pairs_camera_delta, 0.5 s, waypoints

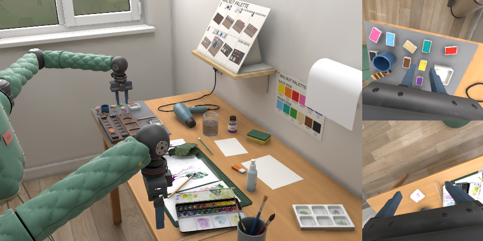R -68 241 1052, 2 90 43, -24 -41 88, 110. L -316 -99 2105, 1 90 43, 94 -16 31, 35. Base. Camera 857, -2 -90 -43

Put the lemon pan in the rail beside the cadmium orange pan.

R: position x=+0 y=+0 z=+0 rotation rx=+0.1 ry=+0.0 rz=+0.0 | L: position x=+0 y=+22 z=+10 rotation rx=+0.1 ry=-0.2 rz=-0.1 | base forward=+0 left=+0 turn_left=+0.0
